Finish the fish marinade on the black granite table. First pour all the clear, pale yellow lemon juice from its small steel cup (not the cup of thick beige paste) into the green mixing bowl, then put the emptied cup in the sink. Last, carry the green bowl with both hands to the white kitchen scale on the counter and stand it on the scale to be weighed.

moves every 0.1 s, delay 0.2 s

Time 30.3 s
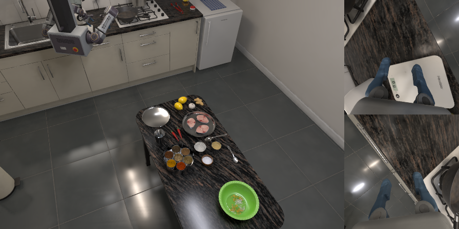C549 R345821837474587541495456590047e377748762 L298821846535586538466549420047e255739779

B493481484
B491475479
B489469474
B486463469
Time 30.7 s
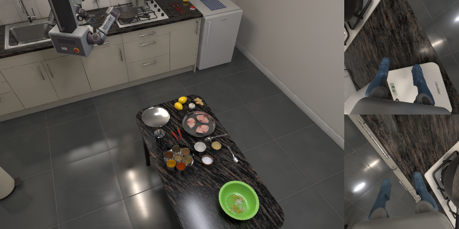C549 R354821832476587542498456590047e386748753 L308821842536586537463549421047e265739777

B484458464
B482453460
B480449457
B478445454
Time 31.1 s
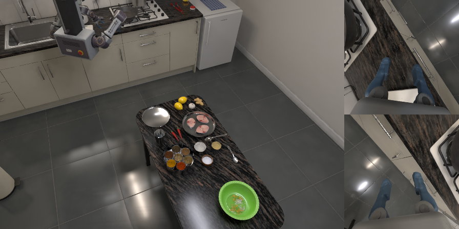C549 R377821818479587544506456590047e400748739 L331820832539586533457549424047e281739771

B477442450
B476439448
B474436446
B473434444
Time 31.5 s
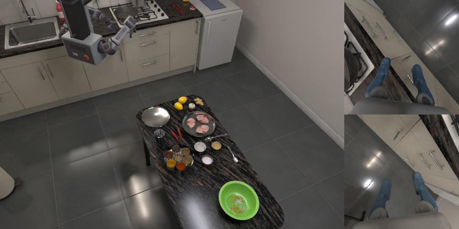C549 R416821786487587547520456588047e429748700 L373820808544586527445549432047e318739753

R500501498 B473434443
B473434443
B473433444
B473434444
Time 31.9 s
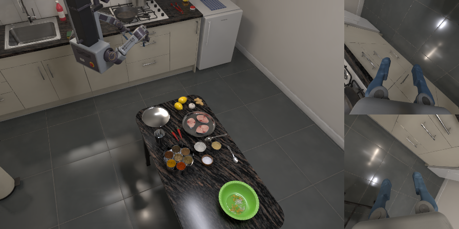C549 R447821751494587548533456584047e445748669 L408821779547586520436549441047e341739736

B474435445
B475437446
B476440448
B477443451
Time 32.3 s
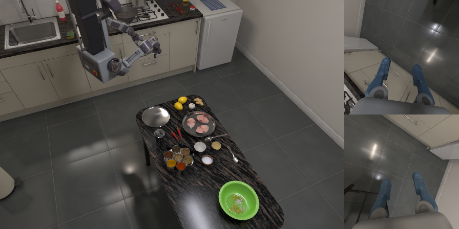C549 R476821706502587549547456577047e460748625 L442821740550586512427549453047e369739709

B479446455
B481450458
B483455462
B485460466
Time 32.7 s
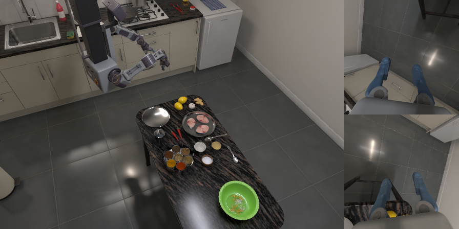C549 R496821658510587548559456568047e467748577 L468821697551586503420549465047e393739676

B487466471
B489471475
B491477480
B494483486
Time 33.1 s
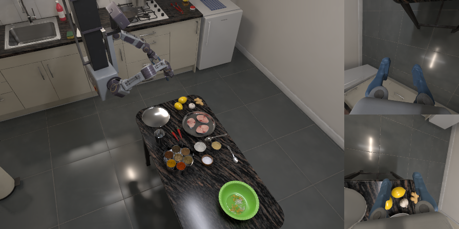C549 R503821631514587547565456562047e467748557 L479821672551586499417549473047e401739661

B497490492
B499495496
B502496497
B505493493
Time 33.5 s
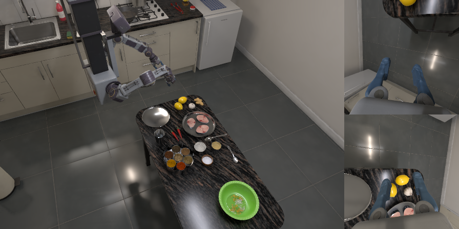C549 R506821616517587546568456559047e467748544 L484821659551586496416549477047e406739651

B508487487
B512480482
B515474477
B518468472
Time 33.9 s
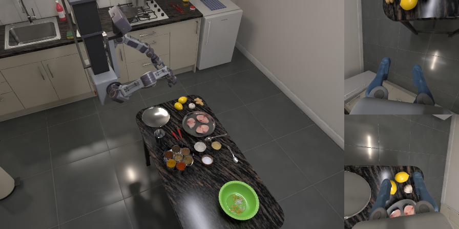C549 R511821611518587545569456557047e471748538 L490821654551586495415549479047e413739647

B521463468
B524459464
B526455459
B528451456
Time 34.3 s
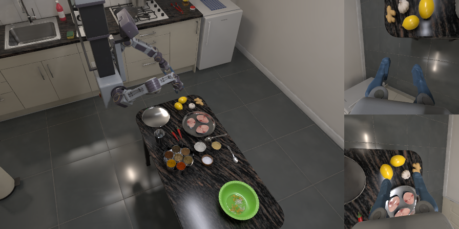C549 R526821590522587544574456551047e480748520 L509821635550586490414549487047e434739634

B530447453
B531444450
B533442448
B534440446
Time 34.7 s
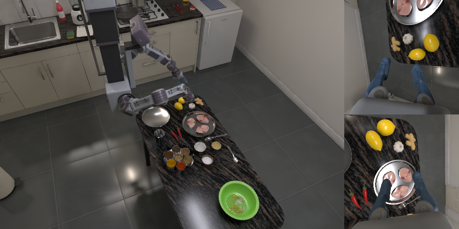C549 R546821556528587540580456540047e491748491 L535820602548586484413549499047e461739611

B534438445
B535437444
B535436444
B535437444
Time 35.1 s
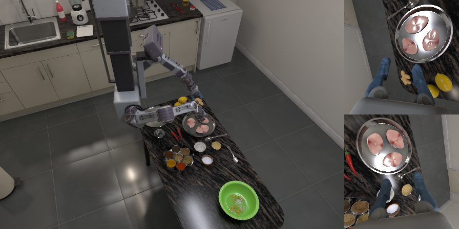C549 R563821511534587535586456526047e498748456 L560820559545586476414549513047e489739579

B534438445
B534440446
B533441448
B531444450
